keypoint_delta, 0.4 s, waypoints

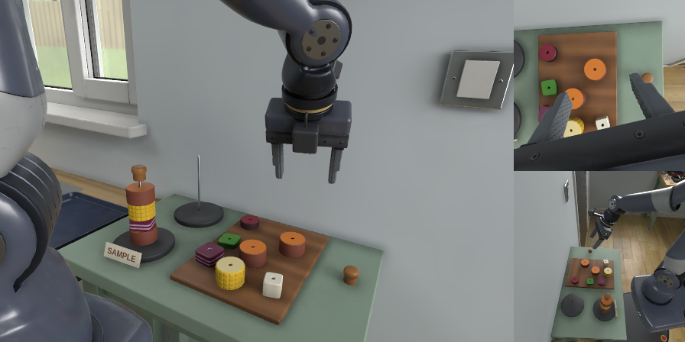R 85 157 472, 12 89 43, 98 -3 -22, 72. Camera 347, 2 32 95, 100 -5 0

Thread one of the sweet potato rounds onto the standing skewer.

R499623553491505487492509491
